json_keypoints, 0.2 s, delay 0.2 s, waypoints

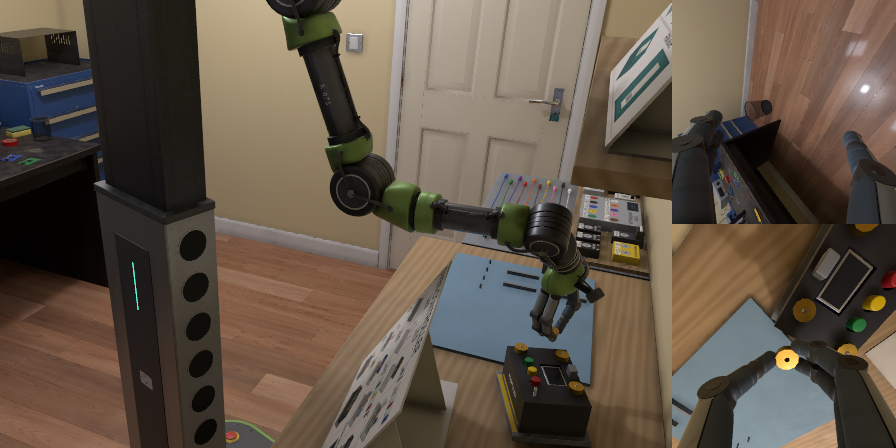R 290 -693 965, 1 0 -100, -96 28 -1, 15, tips 0 -15 144, 12 16 146, -12 17 147. L 217 647 918, 54 41 -74, -62 -40 -67, 126, tips 0 75 145, 12 -74 147, -12 -74 147. Base. Camera -751 -1027 1620, 69 59 -41, 66 -75 3
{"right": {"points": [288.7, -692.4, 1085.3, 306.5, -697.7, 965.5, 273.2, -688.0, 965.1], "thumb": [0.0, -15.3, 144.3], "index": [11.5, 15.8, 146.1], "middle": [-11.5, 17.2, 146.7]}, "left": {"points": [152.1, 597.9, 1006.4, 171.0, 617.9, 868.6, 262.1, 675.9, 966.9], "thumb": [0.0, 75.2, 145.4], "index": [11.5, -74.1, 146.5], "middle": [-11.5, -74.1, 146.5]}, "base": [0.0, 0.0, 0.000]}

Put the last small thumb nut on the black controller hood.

{"right": {"points": [182.6, -721.8, 1095.3, 191.5, -724.4, 975.2, 172.0, -718.7, 975.4], "thumb": [0.0, -1.3, 138.5], "index": [11.5, 5.2, 142.5], "middle": [-11.5, 3.8, 142.0]}, "left": {"points": [152.2, 598.5, 1006.6, 170.7, 618.0, 868.8, 262.2, 676.2, 966.6]}, "base": [0.2, 0.2, 0.000]}
